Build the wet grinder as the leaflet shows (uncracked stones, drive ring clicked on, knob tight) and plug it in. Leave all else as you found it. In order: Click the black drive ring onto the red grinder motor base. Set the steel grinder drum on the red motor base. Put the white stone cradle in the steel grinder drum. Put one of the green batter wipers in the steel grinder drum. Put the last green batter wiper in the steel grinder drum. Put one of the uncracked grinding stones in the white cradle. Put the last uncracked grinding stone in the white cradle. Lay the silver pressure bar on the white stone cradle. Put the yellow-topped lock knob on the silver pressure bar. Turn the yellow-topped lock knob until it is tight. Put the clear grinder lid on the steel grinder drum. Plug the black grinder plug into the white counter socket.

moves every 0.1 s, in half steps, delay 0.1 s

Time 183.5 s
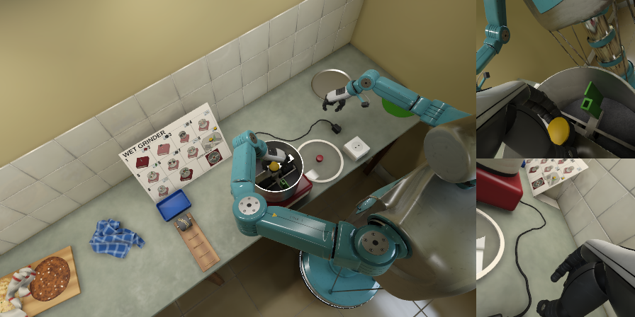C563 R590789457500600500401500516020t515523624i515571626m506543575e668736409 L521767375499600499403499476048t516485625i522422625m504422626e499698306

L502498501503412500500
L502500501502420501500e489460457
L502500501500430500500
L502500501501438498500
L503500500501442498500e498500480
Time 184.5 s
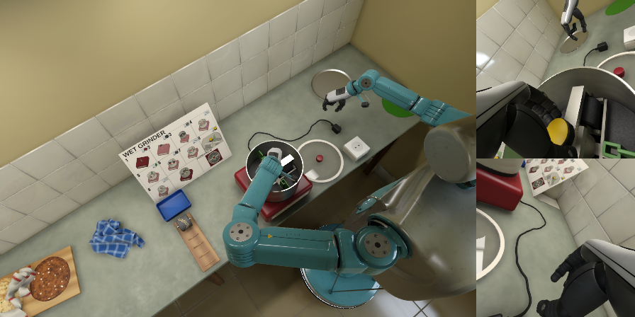C563 R590789457500600500401500516020t515523624i515571626m506543575e668736409 L522767376500600500488500401043t516483624i522424625m504424625e495692289

Lt501478495i499512497m500505498
Lt503466488i499518494m500509496
Lt503466488i499519494m500510497
L500498503500516500500t503464487i499522493m500513496
L500498503500536500500
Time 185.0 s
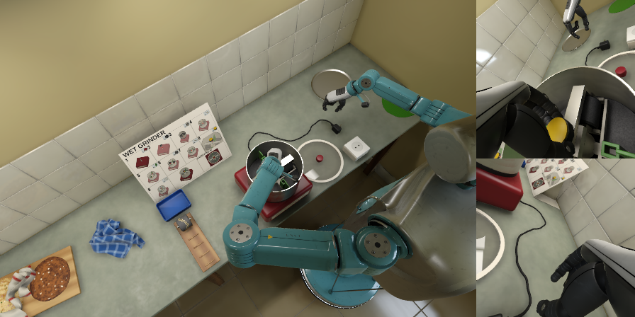C563 R590789457500600500401500516020t515523624i515571626m506543575e668736409 L522767375501600500489500401033t516477624i522430625m504428624e495692288

L499500502500550500500t503465487i499521493
L499500502502556501500t502467488i499520494m501511497
L499500502502560501500t502469489i499518494e503520513
L499500502500568500500t501470490i499517495m501510497
L500500503501580498500t501472491
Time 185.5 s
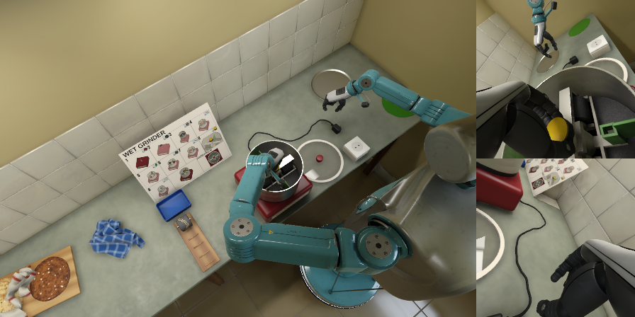C563 R590789457500600500401500516020t515523624i515571626m506543575e668736409 L522767375500600499448499414032t516477624i522430625m504429625e495691291

L500500503501590498500t500473491i499517495m501510497
L500500503501598498500t500473492i499516496
L500500503501600498500t500474492e527514587
L502500501500600500500
L502500501500600500500
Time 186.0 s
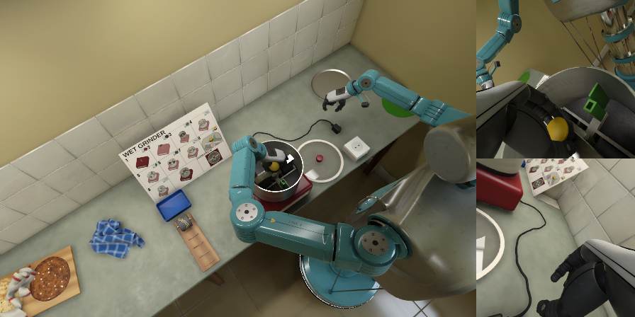C563 R590789457500600500401500516020t515523624i515571626m506543575e668736409 L521767375500600500402500480033t517477624i522430625m504429625e500698307

L499500502500600500500e545500591
L499500502500602500500
L499500502500602500500
L499500502500598500500
L500500500499590502500e533486545
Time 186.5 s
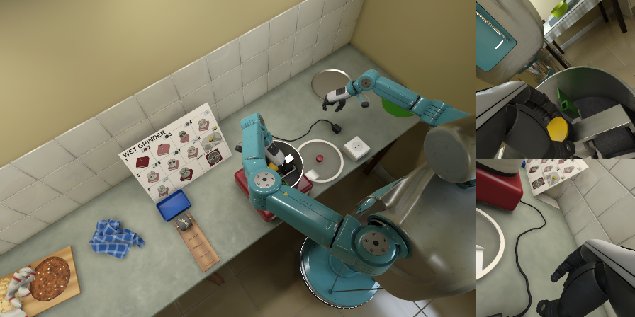C563 R590789457500600500401500516020t515523624i515571626m506543575e668736409 L521767375500600500425500566033t516477624i521430625m504429625e511699328

L500500500499578502500
L500500500500558500500
L500500500500536500500
L500500500500516500500
hold
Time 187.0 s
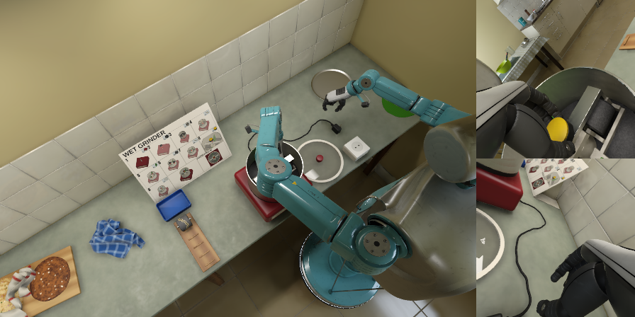C563 R590789457500600500401500516020t515523624i515571626m506543575e668736409 L520767375500600500477500597033t516477624i521430625m504429625e516696335

hold
Lt499485497i499509498m500505499
Lt500499500i500501500m500501500
Lt500501500i500499500m500499500
Lt500501500i500498500m500498500
Lt500501500i500498500m500498500
Lt500502500i500498500m500497500
Lt500507500i500494500m500494500
Lt499505500i500495500m500496500
Lt499503500
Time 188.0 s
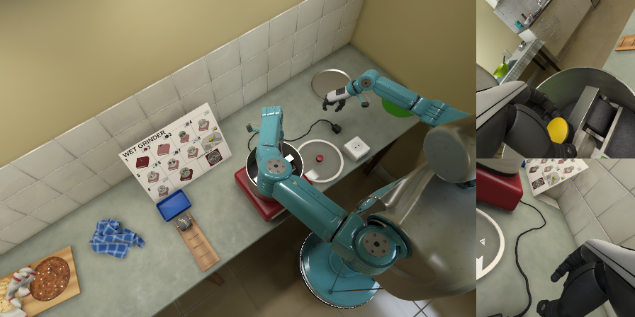C563 R590789457500600500401500516020t515523624i515571626m506543575e668736409 L520767375500600500479500598042t516482624i521425625m504424625e516696335

hold
L500500500500492500500
L500500500500472500500
L501500498500448500500
L501500498500426500500e481506476
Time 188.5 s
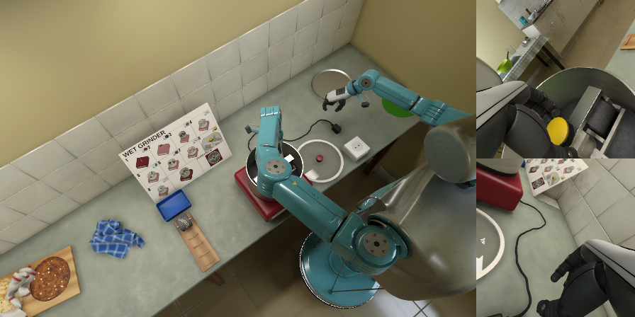C563 R590789457500600500401500516020t515523624i515571626m506543575e668736409 L521767375500600500470500595048t515485624i521422625m504422625e516697335

L501500498500412500500
L501500498498404499500
L503500500501402498500e455504435
L503500500501402498500
L503498500501402498500
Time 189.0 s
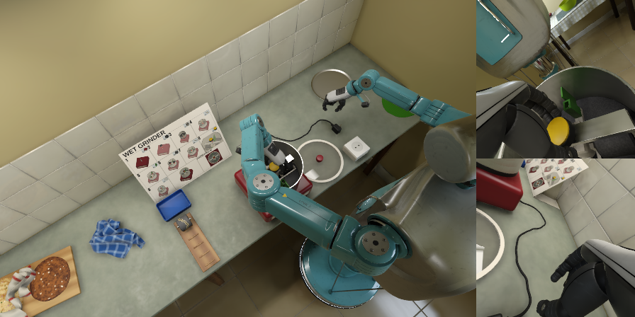C563 R590789457500600500401500516020t515523624i515571626m506543575e668736409 L521767375500600500410500544048t515485624i521422625m504422625e508699323

L502500501500402500500e460494410
L502500501500402500500
L502500501501402498500
L502498501501406498500e478478423
L500498500503414500500
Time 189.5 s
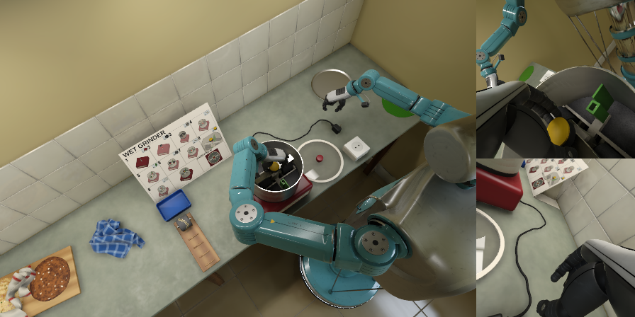C563 R590789457500600500401500516020t515523624i515571626m506543575e668736409 L521767375500600499410499455048t515485624i521422625m504422625e498698301

L502500501503422500500e489456463
L502500501501432498500
L503498500500440500500e497480485
L503500500500444500500e499512479
L502500501501450498500
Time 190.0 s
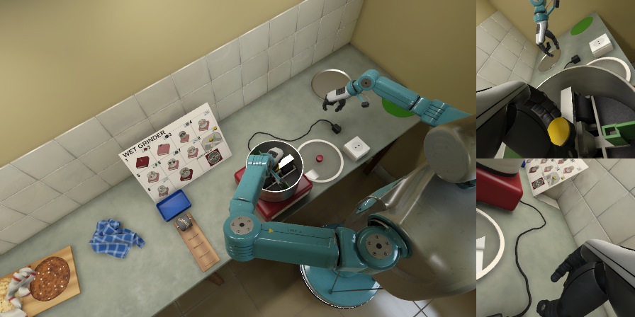C563 R590789457500600500401500516020t515523624i515571626m506543575e668736409 L522767376499600499460499408048t515485624i521422625m504422625e495689291

L497500500501458498500t500496500i500502500m500502500
L499500502500474500500t500491500i500508500m500508500
L499500502500490500500t500497500i500503500m500502500
Lt501486498i499508499m500504499
Lt502474493i499514497m500506498
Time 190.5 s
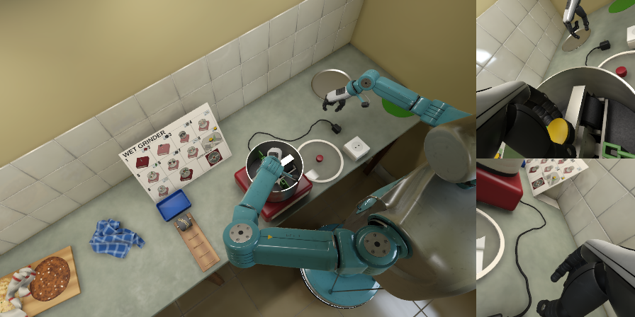C563 R590789457500600500401500516020t515523624i515571626m506543575e668736409 L522767376500600500489500401039t515481625i521427625m504427625e495692288

Lt503463487i499521494m500511497
L500500503500502500500
L500500503500520500500t504463487i499524493m500511497
L500500503500540500500
L500500503500554500500t503464487i499523493
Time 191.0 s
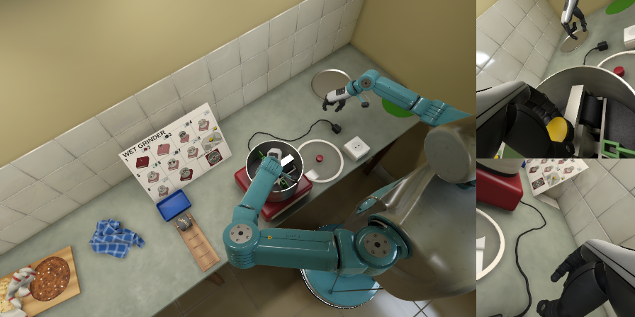C563 R590789457500600500401500516020t515523624i515571626m506543575e668736409 L522767375500600500484500401033t515477624i521429625m504429624e495692288

L500500503500558500500t502466488i500521493m501509497
L500500503502560501500t501470490i500518495m501507498
L499500502500570500500t501472491i500517495m501506498
L502500501500584500500t501473492i499516496
L502500501501594498500t500474492i499516496
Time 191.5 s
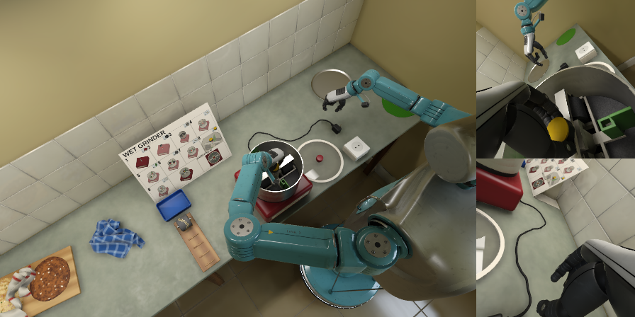C563 R590789457500600500401500516020t515523624i515571626m506543575e668736409 L521767375500600499435499424033t516478624i522429625m503430625e496693293

L500500500501600498500t500475493i498515496
L502500501500602500500
L502500501500604500500e536504599
L500500500500604500500t500474492i499517495m501507498
L499500502500604500500t501473492
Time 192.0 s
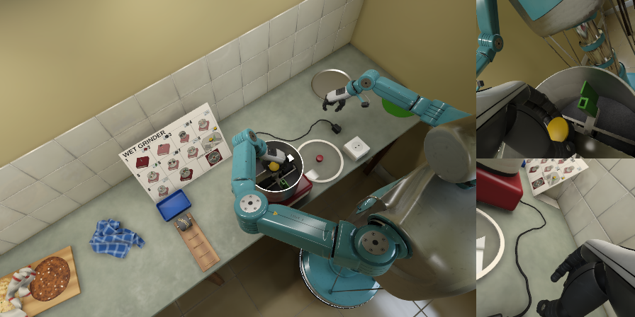C563 R590789457500600500401500516020t515523624i515571626m506543575e668736409 L521767375500600500400500505033t516478624i521429625m503429624e502699313

L499500502500602500500t501471491i500518495m501508498
L500500500499602502500t501470490i500520494e548490570
L500500500499600502500
L499500502500594500500
L499500502500580500500
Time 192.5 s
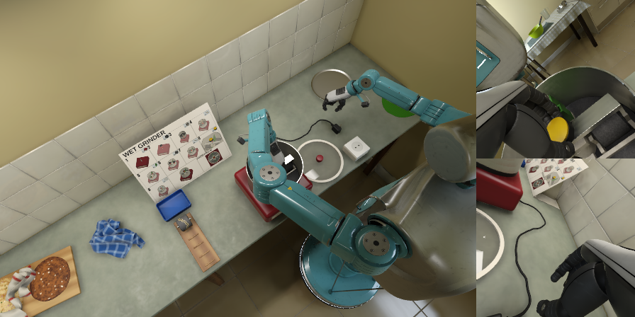C563 R590789457500600500401500516020t515523624i515571626m506543575e668736409 L521767375500600500444500583033t515478624i522429625m504429625e514698332

L500500500499560502500e511486514
L500500500499536502500
Lt502471491i498518495
L498500499500504500500
hold
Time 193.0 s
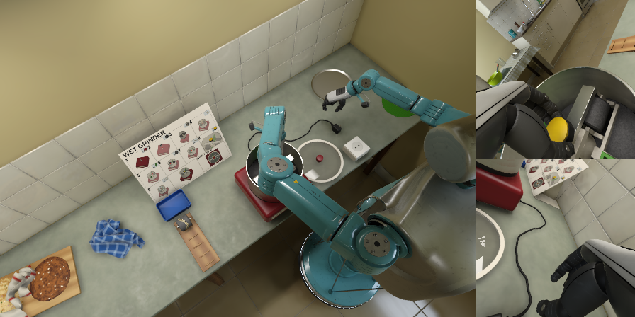C563 R590789457500600500401500516020t515523624i515571626m506543575e668736409 L520767375500600500488500599033t515478624i522429625m504429625e517696336

hold
Lt501485497i500509498m501504499
Lt500501500i501500500m500501500
Li500499500m500499500
Lt500501500i500498500m500498500
Lt500501500i500498500m500497500
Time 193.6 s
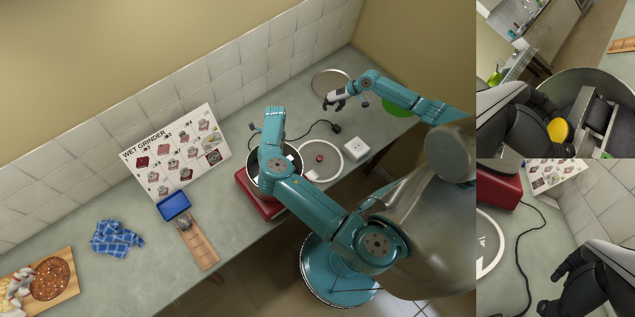C563 R590789457500600500401500516020t515523624i515571626m506543575e668736409 L520767375500600500488500599037t515480624i521428625m504428625e517696336

L500500500t500502500i500497500m500497500
Lt500506500i500495500m500494500
Lm500496500
Lt501503500
Lt501500500
L500500500500488500500
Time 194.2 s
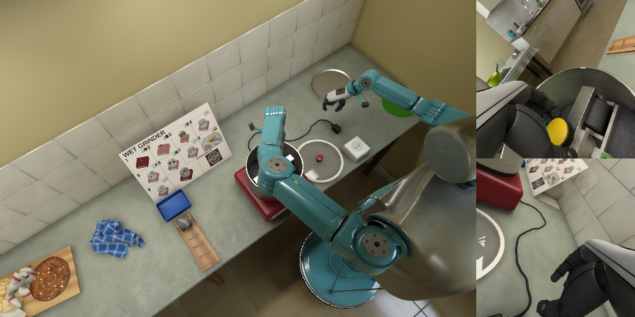C563 R590789457500600500401500516020t515523624i515571626m506543575e668736409 L520767375500600500488500599048t515486625i521422625m504422625e517696336

L501500498500468500500
L501500498500446500500
L501500498500424500500
L501500498500410500500e472508467
L503502500501406498500
